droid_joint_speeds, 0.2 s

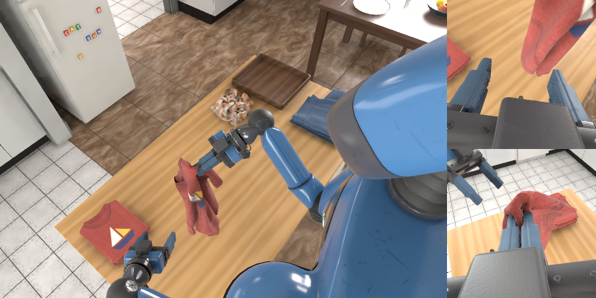R joints 0 6 129 59 -93 -52, 479 -27 434, 33 85 -41, 95 -29 15, 6. L joints 21 -3 124 55 -100 -51, 462 170 327, 42 -71 -57, -80 -58 12, 73. Torso joints 844. Base. Camera 78 299 1213, 40 -44 -80, -76 -65 -2

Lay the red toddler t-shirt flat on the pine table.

[-0.03, 0.11, 0.20, -0.23, -0.18, 0.21, 0.94, 0.22, 0.11, -0.46, 0.40, -0.12, -0.65, 0.20, 0.000, 0.000, 0.000, 0.00]
